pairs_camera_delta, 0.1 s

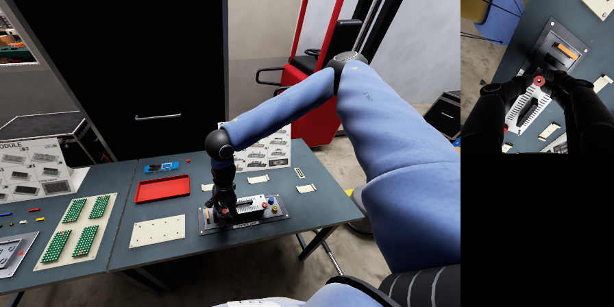R -21 245 720, 0 73 69, -65 -52 56, 13, tips 0 -18 177, 15 17 178, -15 17 178. Base. Head -12 43. Camera 775, 0 -73 -68

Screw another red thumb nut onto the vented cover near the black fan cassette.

position x=-1 y=-4 z=-3 rotation rx=-0.1 ry=-14.6 rz=-13.6 grip=+6 thumb thumb_x=+0 thumb_y=-4 thumb_z=+0 index index_x=+0 index_y=+4 index_z=+0 middle middle_x=+0 middle_y=+3 middle_z=+0 | base forward=+0 left=+0 turn_left=+0.0 | head pan=-0.1 tilt=+0.0
